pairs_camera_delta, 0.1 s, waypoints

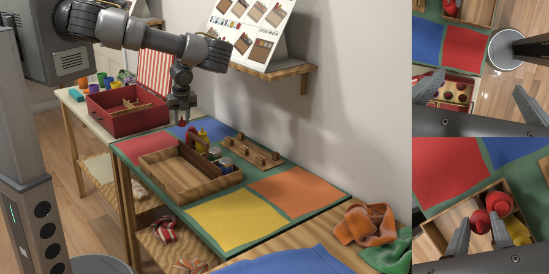R -94 -62 1652, -2 81 58, 95 -16 25, 32. L -345 -370 1619, 12 95 30, -84 26 -47, 110. Base. Camera 842, -3 -90 -44

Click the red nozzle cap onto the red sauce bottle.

R: position x=+25 y=-5 z=+9 rotation rx=+0.1 ry=+0.5 rz=+0.1 grip=-32 | L: position x=-1 y=+0 z=+0 rotation rx=+0.2 ry=+0.6 rz=+0.3 | base forward=+0 left=+0 turn_left=+0.0
